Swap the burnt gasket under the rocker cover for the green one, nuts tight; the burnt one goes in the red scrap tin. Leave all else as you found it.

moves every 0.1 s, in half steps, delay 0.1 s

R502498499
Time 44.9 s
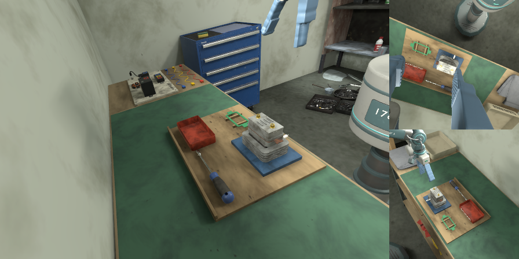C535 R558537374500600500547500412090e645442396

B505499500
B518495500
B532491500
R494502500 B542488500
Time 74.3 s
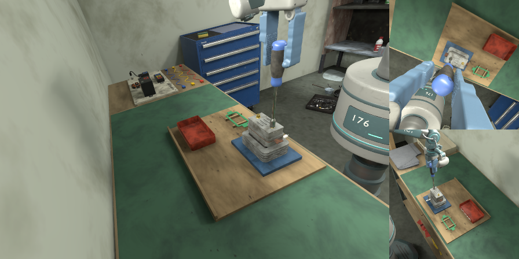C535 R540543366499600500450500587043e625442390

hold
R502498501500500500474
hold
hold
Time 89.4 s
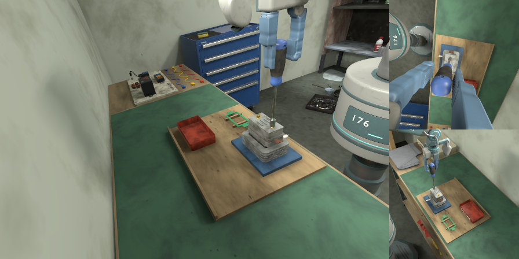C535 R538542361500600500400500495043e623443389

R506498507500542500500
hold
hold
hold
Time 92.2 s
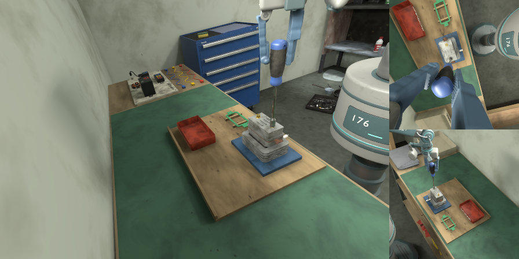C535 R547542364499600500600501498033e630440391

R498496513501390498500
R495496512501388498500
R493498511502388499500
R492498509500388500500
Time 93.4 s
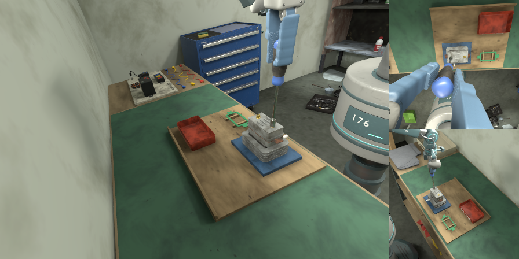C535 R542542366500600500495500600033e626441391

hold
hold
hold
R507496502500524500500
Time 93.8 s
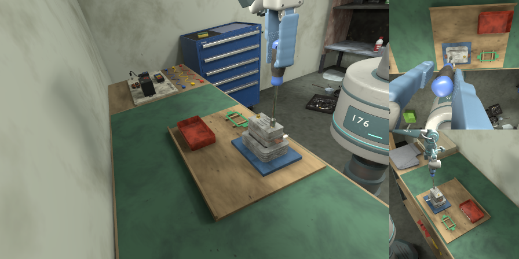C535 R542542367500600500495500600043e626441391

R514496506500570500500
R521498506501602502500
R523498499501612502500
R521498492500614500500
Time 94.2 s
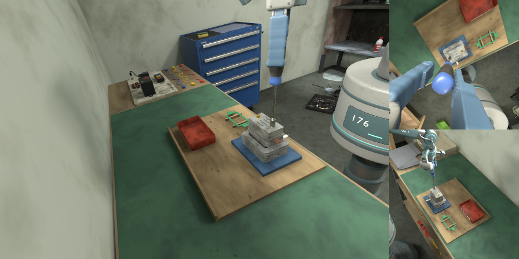C535 R545542367500600500557500582043e629440391

R517498487500614500500
R514498485500614500500
R511496482500612500500
R507496481500612500500
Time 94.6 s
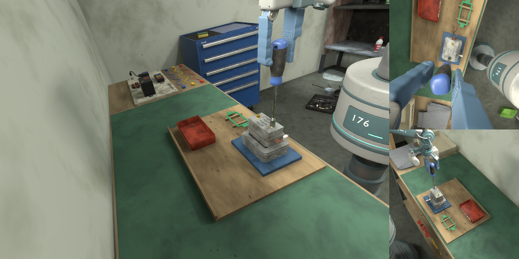C535 R548542364500600500599500512043e631440391

R503498480500614500500
R499498482500614500500
R496498480500612500500
R493498483500612500500
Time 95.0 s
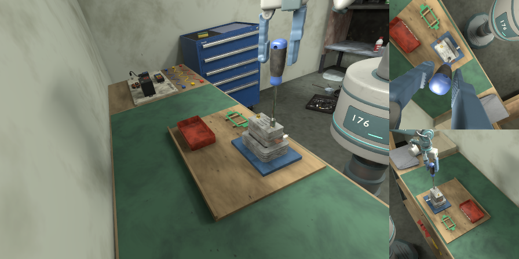C535 R548542361500600500581500442043e630440390

R488498487501614502500
R484498490501614502500
R484498494498614501500
R483498499499612502500
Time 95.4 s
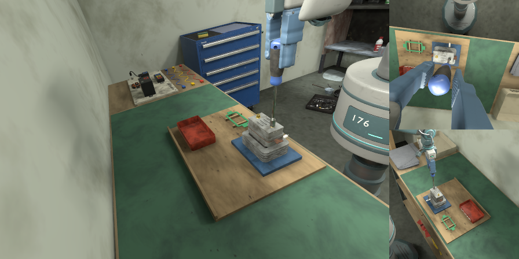C535 R544542358500600500500500400043e626441388

R482498503501612502500
R483498507500614500500
R484498511500614500500
R488498514501612502500
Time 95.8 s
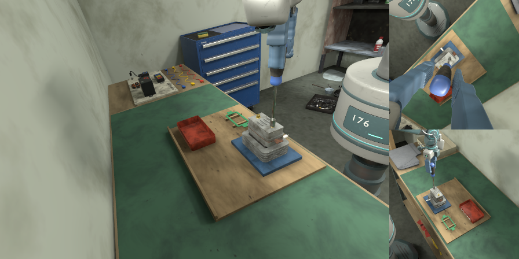C535 R540542359501600500425501434043e623443388

R491496517501612502500
R495496518501614502500
R499498519500614500500
R505498517500612500500
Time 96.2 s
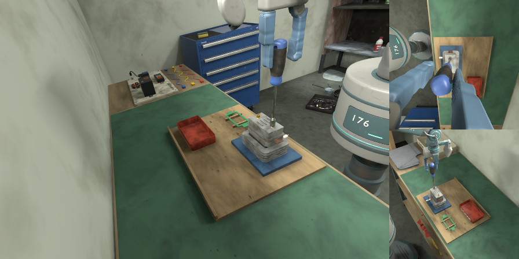C535 R538542362500600500401500513043e622443389

R513498515502612501500
R514498511502588501500
R509498503500544500500
hold
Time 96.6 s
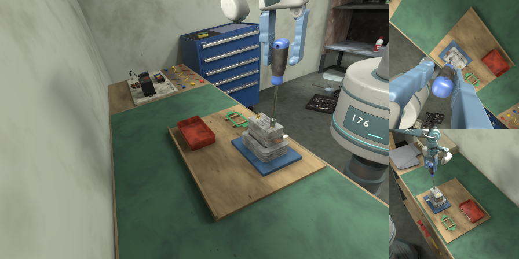C535 R540542365500600500426500567043e624442390

hold
hold
R502496501500498500474
hold
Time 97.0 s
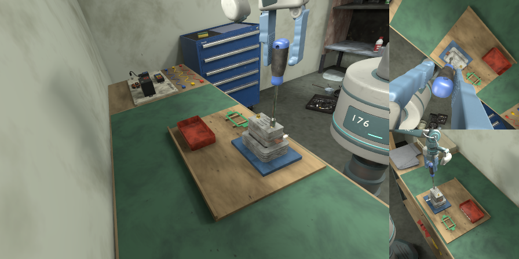C535 R540542365500600500426501567043e624442390

hold
hold
R503498497500486500500
R502498491500444500500
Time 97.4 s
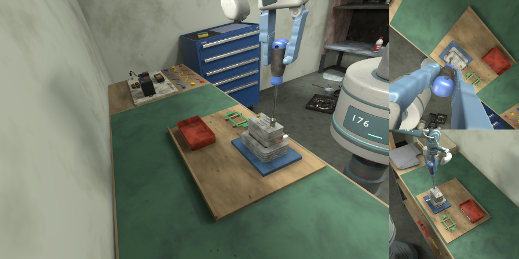C535 R540542365500600500423500564032e624442390

R500498487500406500500
R502498485500390500500
R506498486498388501500
R508498485498386499500
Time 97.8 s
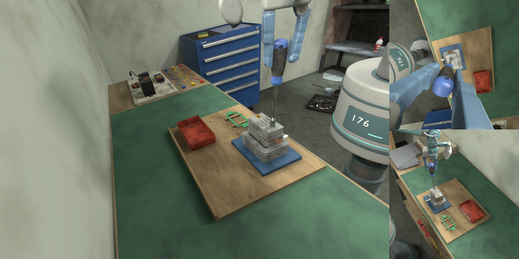C535 R540542362500600501400500493032e623442389

R511498486498386499500
R511498488499388498500
R514498492498388501500
R517498495498386501500
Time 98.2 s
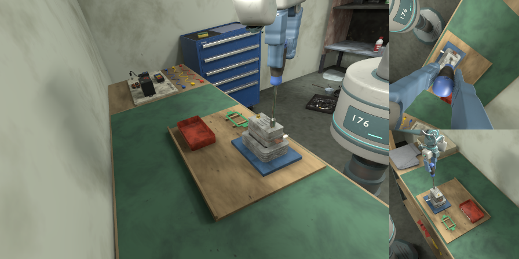C535 R542542359500600501439501421032e625442388

R518498497498386499500
R516498499498388499500
R515498502498388499500
R516498506498388499500
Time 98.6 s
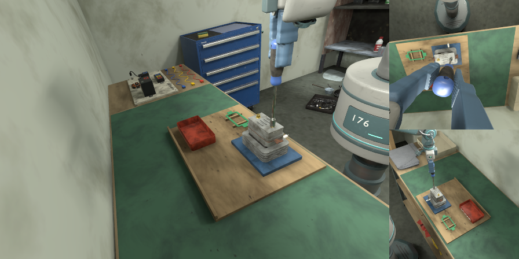C535 R544542359499600501508501400031e627441388

R515498508499386498500
R512498511499386498500
R510498512499388498500
R506498515499388498500
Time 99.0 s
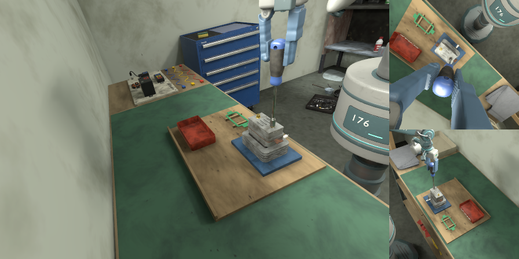C535 R547542362499600500586501449031e630440390

R505498515499386498500
R502498514499386498500
R500498513502386499500
R495498512502386499500
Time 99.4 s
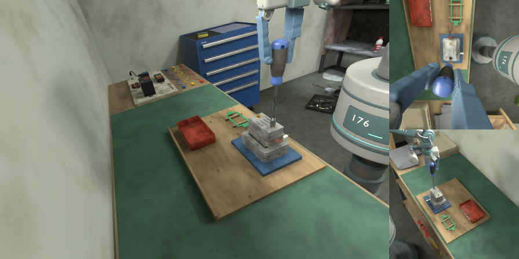C535 R546542365500600500595501531031e630440391

R493498511500388500500
R490498509500388500500
R489498505500386500500
R488498502500386500500
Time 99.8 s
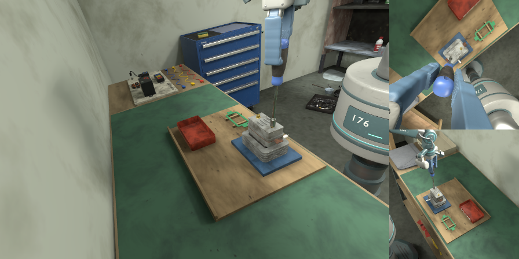C535 R544542367500600500540500591031e628441391

R490498501500400500500
R496498499498444501500
R500498500498482501500
hold
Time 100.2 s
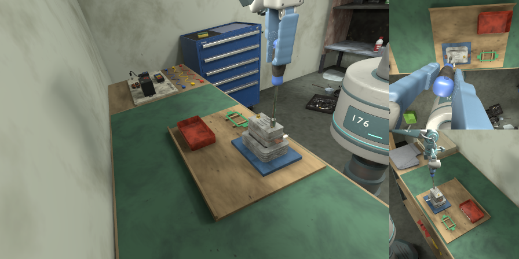C535 R542542367500600500495500600031e626441391

hold
R506498498500522500500
R508498500500542500500
R510498499500548500500
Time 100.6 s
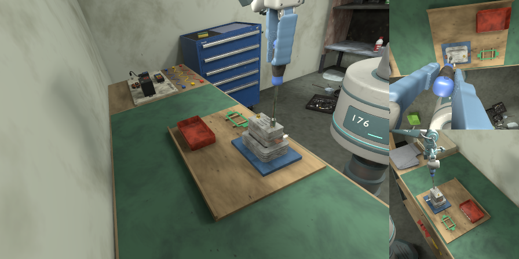C535 R543542367500600500510500599031e627441391

R510498499498550501500
R510500499498550501500
R508500500500546500500
R506498498499530498500
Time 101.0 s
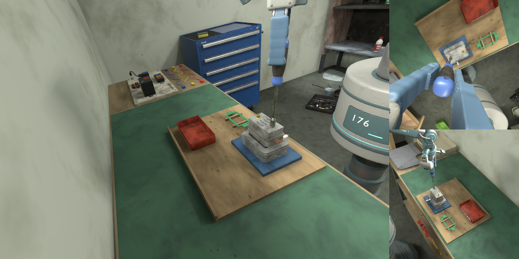C535 R544542367500600500545500589031e628440391

hold
R502492501500498500500
R502482501498494501500
R502472501500510500500
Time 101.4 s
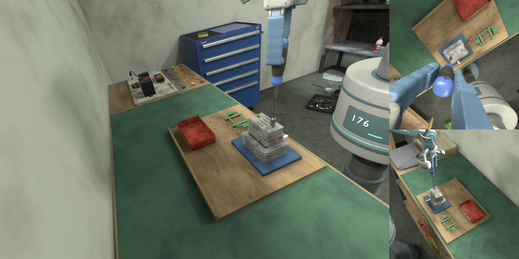C535 R544540367500600500547500588031e629440391

R501468504500536500500
R497474505500568500500
R498482507500594500500
R498490509500606500500
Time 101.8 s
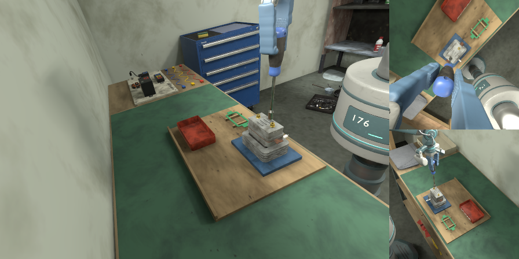C535 R543536368500600500582500557031e629440392

R497492509501608502500
R497494509501608502500
R498496507500608500500
R498496507500610500500
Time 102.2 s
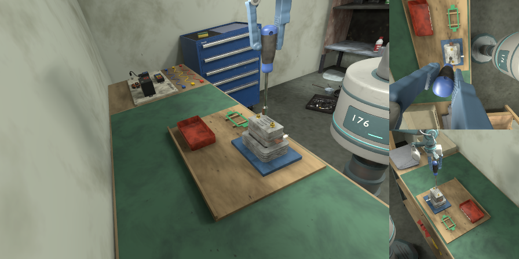C535 R542535369500600500598500480031e629440392

R497498509500610500500
R497498509501608502500
R498498509501608502500
R498496507500610500500
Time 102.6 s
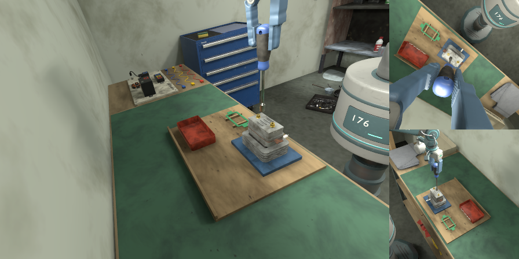C535 R541535371500600500553500415031e629440392

R498496507500610500500
R498498509501608502500
R498498509501608502500
R498496509501610502500
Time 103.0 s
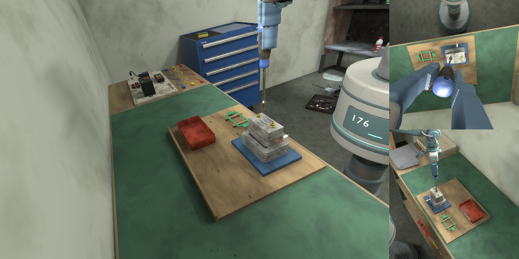C535 R540535373500600500474500403031e628440393

R496498507500610500500
R496498507500610500500
R497500509501608502500
R498502509501608502500
